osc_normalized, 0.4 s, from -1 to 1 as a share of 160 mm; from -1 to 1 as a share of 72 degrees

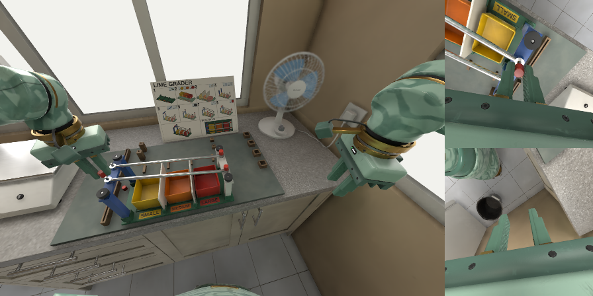R 329 -255 234, 1 0 -100, 99 -14 1, 31. L 348 331 219, 1 0 -100, -50 86 -1, 15. Base. Camera 127 4 534, 72 3 -69, 4 -100 0

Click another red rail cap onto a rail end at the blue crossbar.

[0.000, 0.000, 0.000, 0.000, 0.000, 0.000, 0.43, -0.008, 0.000, -0.070, 0.000, 0.009, -0.001, 1.00, 0.000, 0.000, 0.000]
